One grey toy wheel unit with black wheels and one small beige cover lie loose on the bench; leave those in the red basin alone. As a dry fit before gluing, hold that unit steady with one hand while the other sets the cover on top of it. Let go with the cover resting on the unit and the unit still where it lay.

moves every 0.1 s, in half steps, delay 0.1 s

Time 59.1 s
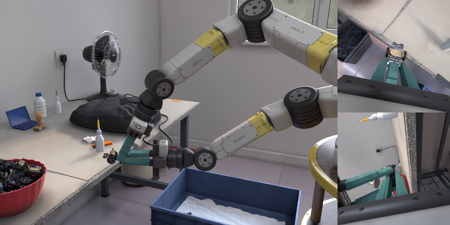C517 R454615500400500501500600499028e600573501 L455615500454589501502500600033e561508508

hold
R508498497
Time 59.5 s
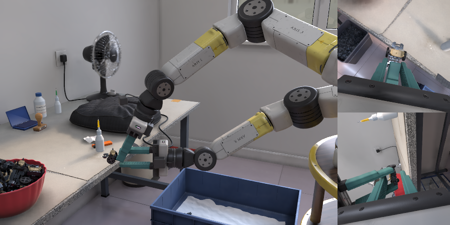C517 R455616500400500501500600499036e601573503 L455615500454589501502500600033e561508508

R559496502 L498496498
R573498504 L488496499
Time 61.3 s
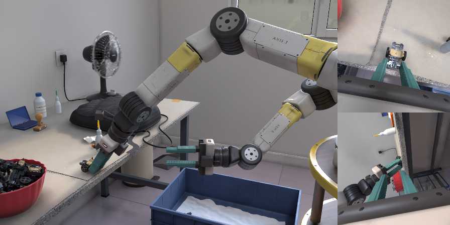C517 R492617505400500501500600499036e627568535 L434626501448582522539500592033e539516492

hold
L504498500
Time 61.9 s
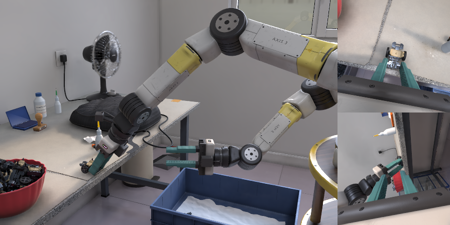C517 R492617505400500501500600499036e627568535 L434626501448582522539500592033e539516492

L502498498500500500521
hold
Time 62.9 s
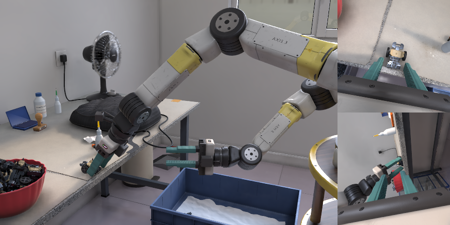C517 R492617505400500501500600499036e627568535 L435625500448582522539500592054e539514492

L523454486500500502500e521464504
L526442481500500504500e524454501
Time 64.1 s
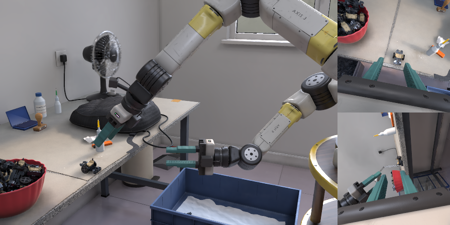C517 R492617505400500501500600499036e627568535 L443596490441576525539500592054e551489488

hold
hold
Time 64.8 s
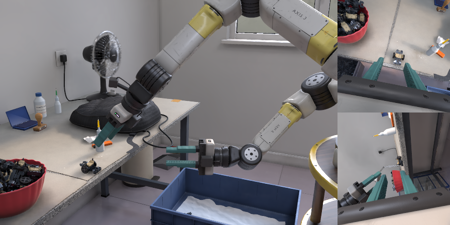C517 R492617505400500501500600499036e627568535 L443597490441577525539500592054e551489488

done
